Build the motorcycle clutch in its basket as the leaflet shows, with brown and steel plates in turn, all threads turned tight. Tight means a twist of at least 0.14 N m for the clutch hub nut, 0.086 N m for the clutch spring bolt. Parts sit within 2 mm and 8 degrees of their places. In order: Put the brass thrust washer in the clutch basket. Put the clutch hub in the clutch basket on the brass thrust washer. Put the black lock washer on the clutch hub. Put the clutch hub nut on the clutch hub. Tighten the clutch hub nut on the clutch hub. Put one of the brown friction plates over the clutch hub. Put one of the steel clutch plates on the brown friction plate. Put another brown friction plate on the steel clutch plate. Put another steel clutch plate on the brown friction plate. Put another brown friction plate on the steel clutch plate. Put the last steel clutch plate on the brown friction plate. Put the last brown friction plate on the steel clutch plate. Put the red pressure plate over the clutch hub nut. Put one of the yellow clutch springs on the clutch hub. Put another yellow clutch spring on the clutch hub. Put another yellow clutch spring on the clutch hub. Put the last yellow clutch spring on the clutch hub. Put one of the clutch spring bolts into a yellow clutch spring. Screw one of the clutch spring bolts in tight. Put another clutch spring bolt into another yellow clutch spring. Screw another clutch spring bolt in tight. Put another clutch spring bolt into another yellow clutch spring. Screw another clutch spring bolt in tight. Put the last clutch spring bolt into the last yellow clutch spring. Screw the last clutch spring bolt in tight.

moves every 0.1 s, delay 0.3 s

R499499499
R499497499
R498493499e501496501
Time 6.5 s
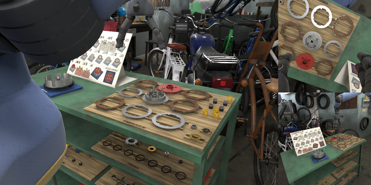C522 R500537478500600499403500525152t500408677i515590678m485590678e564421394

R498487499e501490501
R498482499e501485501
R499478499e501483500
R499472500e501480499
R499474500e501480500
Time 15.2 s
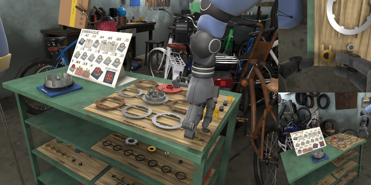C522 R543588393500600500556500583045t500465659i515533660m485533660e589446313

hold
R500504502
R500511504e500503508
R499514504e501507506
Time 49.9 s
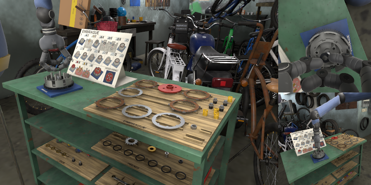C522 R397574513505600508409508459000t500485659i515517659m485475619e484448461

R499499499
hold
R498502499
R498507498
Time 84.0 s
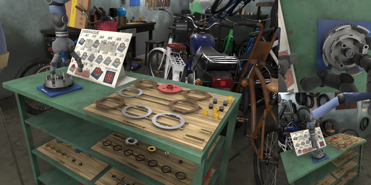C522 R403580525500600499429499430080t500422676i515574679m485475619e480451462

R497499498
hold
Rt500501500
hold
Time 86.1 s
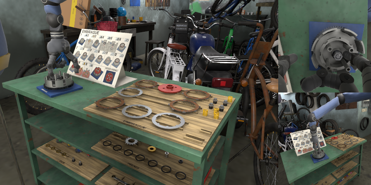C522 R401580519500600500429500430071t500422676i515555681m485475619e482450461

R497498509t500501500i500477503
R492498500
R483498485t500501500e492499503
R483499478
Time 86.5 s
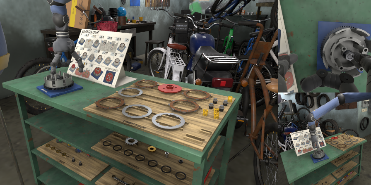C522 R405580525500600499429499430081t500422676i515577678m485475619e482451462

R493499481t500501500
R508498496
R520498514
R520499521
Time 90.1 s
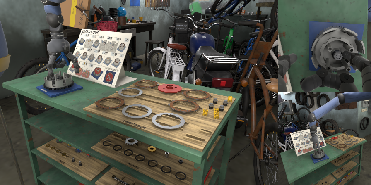C522 R401580519500600500429500430072t500420676i515555681m485475619e482450461

R497498510t500501500
R492498500t500501500
R484498485t500501500
R482499479t500501500
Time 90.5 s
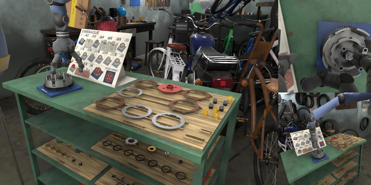C522 R405580525500600499429499430082t500421676i515576679m485475619e481451462

R488500486t500501500
Rt500501500
Rt500501500
Rt500501500
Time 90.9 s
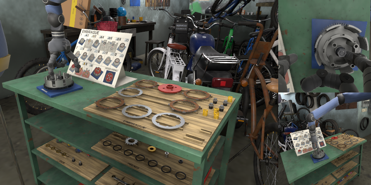C522 R400580521500600500428500430071t500422676i515557681m485475619e480451462

hold
Rt500501500
R502498496
R507498495
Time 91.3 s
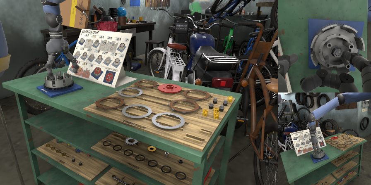C522 R399580520500600500429500430068t500423676i515553682m485475619e480451462

R517499507
R523499519t500501500e504498499
R516499519
R504499513
R498499510
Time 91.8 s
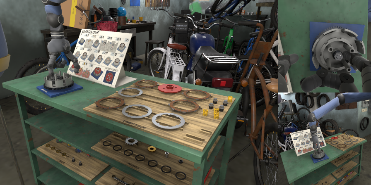C522 R402580520500600500429500430070t500424676i515557681m485475619e483451461

R496498507
R488498493t500499500
R482498480t500497500
R487499479t500496500
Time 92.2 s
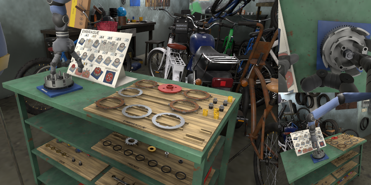C522 R404580525499600499429499430078t500425676i515576679m485475619e481450462

R500500487i500493501
R515499505t500499500
R522498519
R516499519t500501500
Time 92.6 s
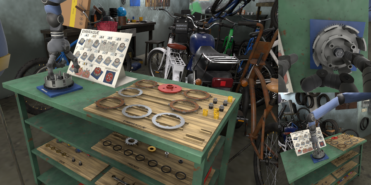C522 R400580520500600500428500430070t500422676i515555681m485475619e481451462

R505499513
R498498510t500501500
R495498507t500501500
R487498494t500501500
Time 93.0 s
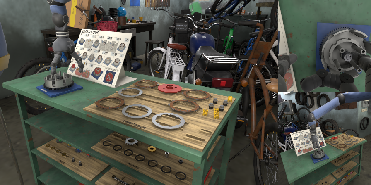C522 R405580523500600499429499430081t500421676i515575680m485475619e483451461

R481499480e494498501
R487499479t500497501e499499500
R500499488
R515499506t500498500
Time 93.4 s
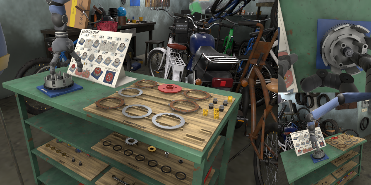C522 R402580524500600499429499430077t500423676i515570680m485475619e480451462

R522499518t500499500
R516499519
R505499513t500501500
R498498510
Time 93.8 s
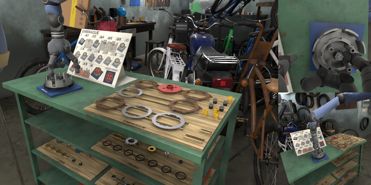C522 R402580520500600500429500430074t500420677i515558682m485475619e482450461

R495498507
R488498493t500501500
R481498480
R487499479t500501500
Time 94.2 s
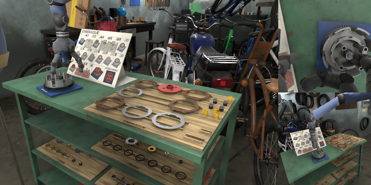C522 R404580525500600499429499430083t500420677i515576679m485475619e481451462

R500499488
R515498506e506498499
R522498519t500501500e504498499
R516499519i500494500e498500501
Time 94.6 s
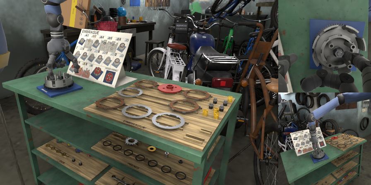C522 R400580520500600500428500430071t500421677i515555682m485475619e481451462

R505499513
R498499510
R496498506
R488498493
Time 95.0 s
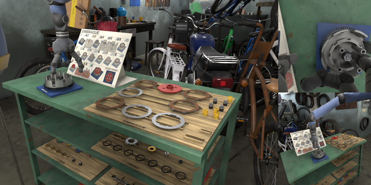C522 R405580523500600499429499430081t500422676i515575679m485475619e483450461

R481499480t500497500
R487499479
R500499487
R515498505
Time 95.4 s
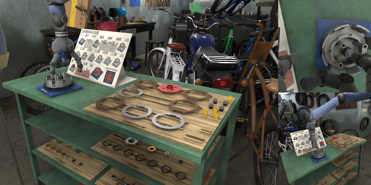C522 R402580524500600499428499430077t500423677i515570680m485475619e480451462

R522499519
R516499520t500501500
R504499514
R497499510
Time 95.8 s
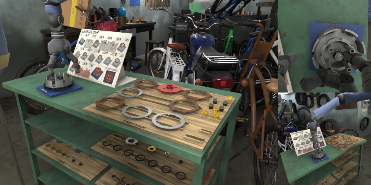C522 R402580520500600500429500430074t500420677i515558682m485475619e483451461

R495498506t500501500
R488498493
R482499480t500501500e494499502
R487499479
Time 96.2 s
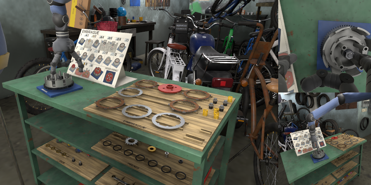C522 R404580525500600499429499430083t500420677i515576679m485475619e481451462

R500499487t500501500
R514498505
R522499519
R516499520t500501500
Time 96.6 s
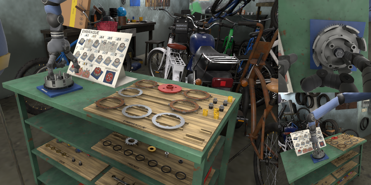C522 R400580520500600500428500430071t500421677i515555682m485475619e480450462

R505499514
R498499510
R495498507
R487498494t500499500
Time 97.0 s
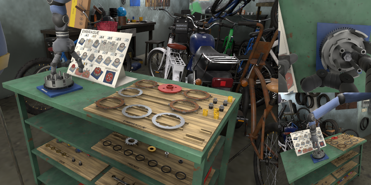C522 R405580523500600499429499430081t500422676i515575679m485475619e483450461

R480498481t500497500
R483499483t500497500
R492499492
hold
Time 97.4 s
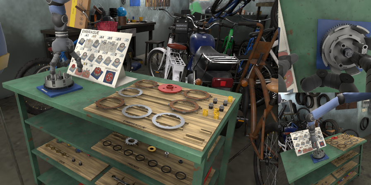C522 R403580524500600499429499430078t500423677i515570680m485475619e480451462

hold
Rt500501500
hold
R498497499t500501500
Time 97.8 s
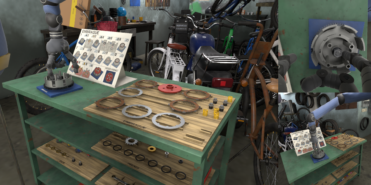C522 R399580520500600500429500430072t500420677i515553682m485475619e480451462

R498492499t500501500
R499487499t500501500
R499483499t500501500
R499482499t500501500
R499483499
